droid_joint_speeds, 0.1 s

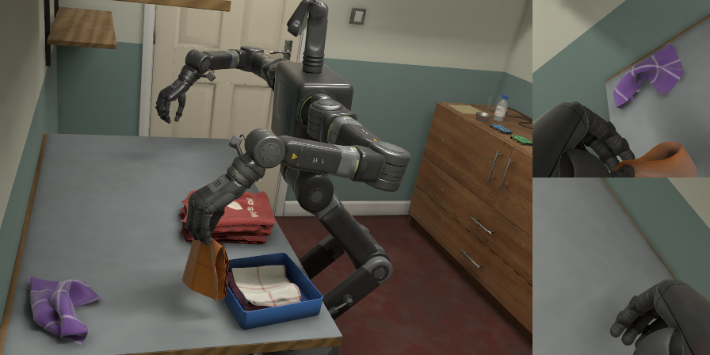R joints 64 84 -58 128 80 -57 15, 392 -289 139, 0 0 -100, 86 50 1, 20, tips 15 29 124, 21 64 125, 4 64 125, -13 65 121, -27 66 109. L joints 88 98 -76 94 86 -62 9, 403 598 191, 1 0 -100, -98 -21 -1, 0, tips 16 -44 122, 22 -58 125, 4 -55 124, -12 -52 121, -28 -54 109. Torso joints 273. Base. Camera 593 1613 784, -26 -88 -40, -96 23 13

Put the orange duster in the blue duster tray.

[0.00, 0.00, 0.00, 0.00, 0.00, 0.00, 0.00, 0.79, 0.000, 0.000, 0.000, 0.000, 0.000, 0.000, 0.000, 0.000, 0.000, 0.000, 0.000, 0.000, 0.000, 0.000, 0.000, -0.09, 0.04, -0.11, 0.03, 0.05, 0.20, -0.07, 1.00, 0.000, 0.000, 0.000, 0.000, 0.000, 0.000, 0.000, 0.000, 0.000, 0.000, 0.000, 0.000, 0.000, 0.000, 0.000, 0.000, 0.000, 0.000, 0.00]
